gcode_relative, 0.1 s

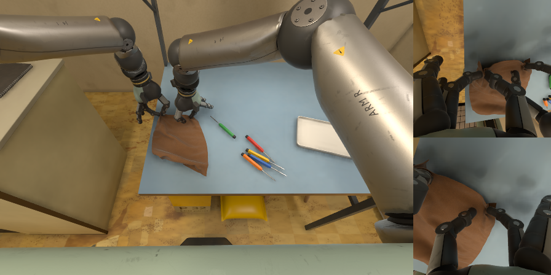R 613 69 19, 11 7 -99, 65 -76 2, 17, tips 0 -19 145, 23 102 130, 0 16 147, -23 102 129. L 618 177 39, -5 -18 -98, 3 -98 18, 0, tips 0 11 143, 23 -77 145, 0 -6 142, -23 -78 145. Base. Camera 127 1 578, 57 -1 -82, -1 -100 0

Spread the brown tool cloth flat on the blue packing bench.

T1 G91 G1 X-0.7 Y1.1 Z-0.1 A0.0 B0.0 C0.0 S7.7
T1 M100 (thumb) 0.0 1.3 0.0
T1 M100 (middle) 0.0 -1.7 0.0
